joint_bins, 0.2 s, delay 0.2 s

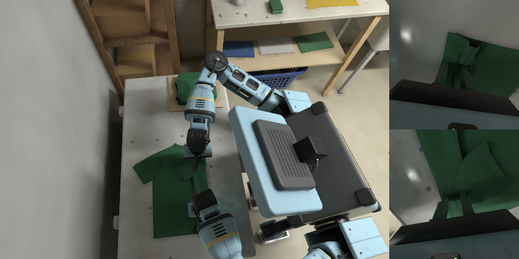R joints 151 44 -112 120 -75 79 -13, 445 -189 867, -1 0 -100, 99 -12 -1, 28. L joints 144 19 -104 103 106 -79 -17, 474 38 866, 1 0 -100, 99 -13 1, 28. Torso joints 287. Base. Camera 524 234 1940, -8 -47 -88, -98 21 -3

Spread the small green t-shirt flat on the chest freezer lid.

128 128 128 128 129 128 128 65 128 129 128 129 128 128 128 66 128 128 128 128
